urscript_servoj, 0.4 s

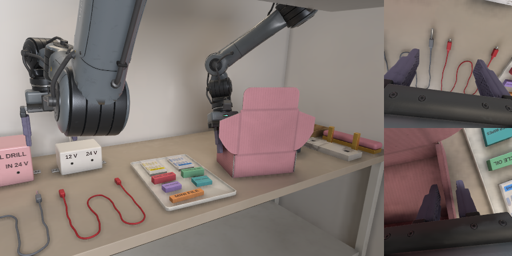R joints 75 23 -119 64 -63 22 151, 450 -204 69, -36 12 -93, 31 95 0, 30. L joints 21 5 -3 84 25 -106 155, 542 295 155, 0 0 -100, -4 -100 0, 94. Torso joints 704. Base. Camera -241 382 380, 81 -53 -26, -54 -84 3
servoj([1.3128, 0.3950, -2.0798, 1.1136, -1.1056, 0.3784, 2.6399]) # right
rq_move(175) # right
servoj([0.3672, 0.0949, -0.0571, 1.4593, 0.4285, -1.8430, 2.7080]) # left
rq_move(0) # left
set_torso([0.704])
set_base([0.000, 0.000, 0.0000])

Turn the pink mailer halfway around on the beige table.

servoj([1.3010, 0.3864, -2.0825, 1.0986, -1.0985, 0.3706, 2.6378]) # right
rq_move(219) # right
set_base([0.000, 0.000, 0.0001])
